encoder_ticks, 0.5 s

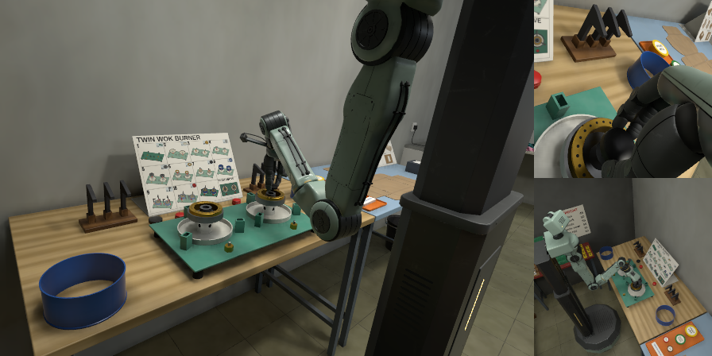R joints 7 2 126 -30 -102 40, 497 -136 155, 0 0 -100, 50 -86 0, 38, tips 20 27 149, 31 84 150, 7 84 150, -13 52 67. Torso joints 675. Base. Camera -247 589 503, 70 -65 -30, -66 -75 10
2123,2066,3487,1711,887,2505,38,20,27,149,31,84,150,7,84,150,-13,52,67,675,0,0,2048

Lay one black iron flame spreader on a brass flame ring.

2122,2047,3467,1714,921,2525,23,21,43,146,30,76,148,7,77,148,-13,52,67,675,0,0,2048
